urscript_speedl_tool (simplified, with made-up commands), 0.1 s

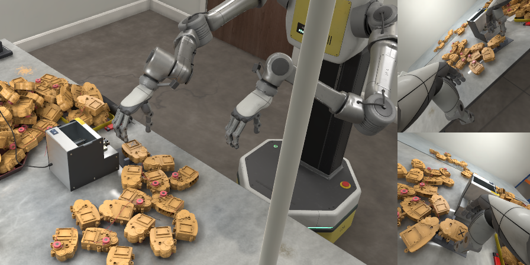R -124 1023 1393, 9 99 -13, -81 -1 -58, 71, tips 12 8 134, 25 94 136, 6 94 136, -11 95 132. L 199 964 1333, 6 100 2, 78 -6 62, 82, tips 11 -2 134, 25 -100 136, 7 -100 136, -11 -101 131. Camera 1116, 4 59 81, 100 -7 0

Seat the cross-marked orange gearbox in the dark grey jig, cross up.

right: speedl(in_tool([-0.021, -0.188, -0.121, 0.00, 0.00, 0.00]), a=5)
right: rq_move(45)
right: set_thumb([0.000, -0.015, 0.000])
right: set_index([0.000, 0.016, 0.000])
right: set_middle([-0.002, 0.018, 0.000])
right: set_ring([0.000, 0.014, 0.000])
left: speedl(in_tool([-0.001, 0.000, 0.000, 0.00, 0.00, 0.00]), a=5)
left: rq_move(53)
left: set_thumb([0.000, 0.000, 0.000])
left: set_index([0.000, 0.000, 0.000])
left: set_middle([0.000, 0.000, 0.000])
left: set_ring([0.000, 0.000, 0.000])
